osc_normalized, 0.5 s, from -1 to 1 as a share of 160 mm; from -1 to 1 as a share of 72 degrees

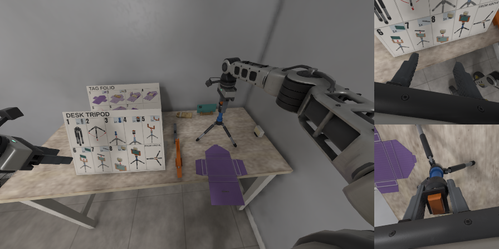R 608 -329 971, 0 0 -100, 99 -15 0, 35. L 433 305 1012, 40 -32 -86, -62 -78 0, 60. Base. Head -14 41. Camera 121 -20 1337, 73 -18 -66, -24 -97 0

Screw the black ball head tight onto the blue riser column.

[0.000, 0.000, -0.016, -0.001, -0.002, -0.794, 0.46, 0.000, 0.000, 0.000, 0.000, 0.000, 0.000, -0.09, 0.000, 0.000, 0.000, 0.000, 0.000]
